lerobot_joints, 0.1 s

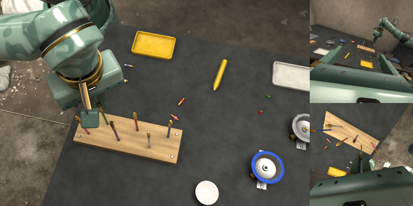R joints 105 28 -74 71 133 -133 -79, 626 -197 138, 1 0 -100, -16 -99 0, 7. L joints -5 61 36 139 119 -44 172, 453 257 240, 66 -74 -10, -74 -67 6, 110. Torso joints 205. Camera 861 -238 627, -32 24 -92, 60 80 0
{"right_j1.pos": 104.8, "right_j2.pos": 27.9, "right_j3.pos": -73.5, "right_j4.pos": 71.1, "right_j5.pos": 133.5, "right_j6.pos": -133.2, "right_j7.pos": -79.3, "right_grip.pos": 7, "left_j1.pos": -5.1, "left_j2.pos": 60.6, "left_j3.pos": 36.4, "left_j4.pos": 138.8, "left_j5.pos": 119.0, "left_j6.pos": -44.4, "left_j7.pos": 171.8, "left_grip.pos": 100, "t1.pos": 204.7}

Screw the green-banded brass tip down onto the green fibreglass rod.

{"right_j1.pos": 109.0, "right_j2.pos": 28.5, "right_j3.pos": -81.1, "right_j4.pos": 70.5, "right_j5.pos": 134.8, "right_j6.pos": -126.7, "right_j7.pos": -52.3, "right_grip.pos": 5, "left_j1.pos": -5.0, "left_j2.pos": 60.7, "left_j3.pos": 36.3, "left_j4.pos": 138.7, "left_j5.pos": 119.0, "left_j6.pos": -44.4, "left_j7.pos": 171.8, "left_grip.pos": 100, "t1.pos": 204.6}
